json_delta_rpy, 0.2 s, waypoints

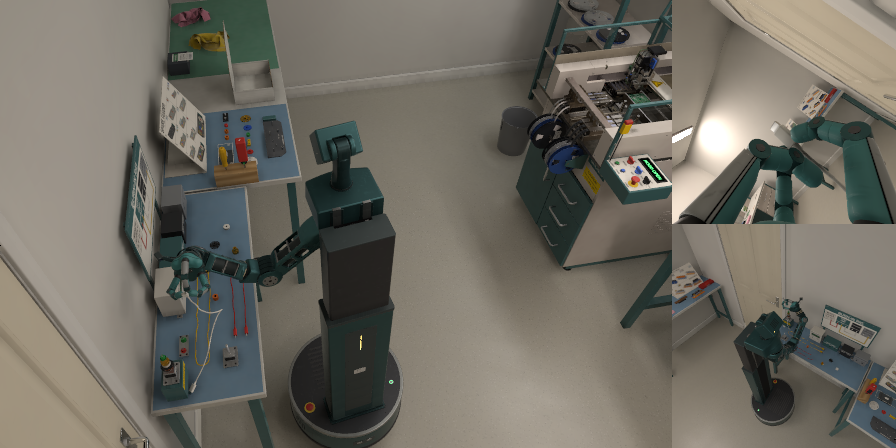R -107 507 1330, -97 18 17, -17 3 -98, 27, tips 0 30 106, 15 9 136, -15 9 136. Base. Camera -1061 347 2606, 63 -19 -75, -30 -95 -1

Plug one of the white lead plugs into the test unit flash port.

{"arm": {"position": {"x": -16.6, "y": 21.0, "z": 45.8}, "rotation": {"roll": 1.0, "pitch": 4.2, "yaw": -5.0}, "grip": 0.15, "thumb": {"thumb_x": 0.0, "thumb_y": -0.6, "thumb_z": 0.6}, "index": {"index_x": -28.9, "index_y": -16.9, "index_z": -30.2}, "middle": {"middle_x": 28.1, "middle_y": -16.1, "middle_z": -29.5}}}
